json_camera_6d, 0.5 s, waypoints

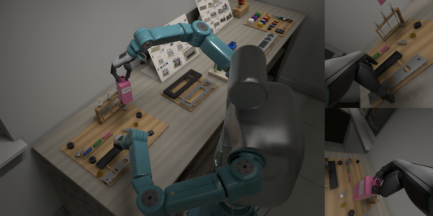R -181 -136 1236, -1 70 71, -100 -2 1, 16, tips 14 31 124, 24 62 126, 7 62 125. L -175 200 1251, -1 70 71, 80 43 -41, 71, tips 15 12 123, 15 -105 124, 7 -44 75. Base. Camera 1139, 1 -70 -72
{"right": {"position": [-0.181, -0.136, 1.236], "rotation": [-0.019, 0.714, -0.700, -1.000, -0.018, 0.009], "gripper": 0.016, "thumb": [0.014, 0.031, 0.124], "index": [0.024, 0.062, 0.126], "middle": [0.007, 0.062, 0.125]}, "left": {"position": [-0.175, 0.200, 1.251], "rotation": [0.597, -0.571, 0.564, 0.802, 0.431, -0.413], "gripper": 0.071, "thumb": [0.015, 0.012, 0.123], "index": [0.015, -0.105, 0.124], "middle": [0.007, -0.044, 0.075]}, "base": [0.000, 0.000, 0.000]}

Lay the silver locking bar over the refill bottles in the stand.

{"right": {"position": [-0.181, -0.137, 1.236], "rotation": [-0.019, 0.714, -0.700, -1.000, -0.018, 0.009], "gripper": 0.001, "thumb": [0.018, 0.045, 0.120], "index": [0.023, 0.051, 0.123], "middle": [0.007, 0.059, 0.123]}, "left": {"position": [-0.177, 0.213, 1.267], "rotation": [0.597, -0.571, 0.564, 0.802, 0.431, -0.413], "gripper": 0.043, "thumb": [0.015, -0.005, 0.122], "index": [0.016, -0.078, 0.107], "middle": [0.007, -0.044, 0.074]}, "base": [0.000, 0.000, 0.000]}
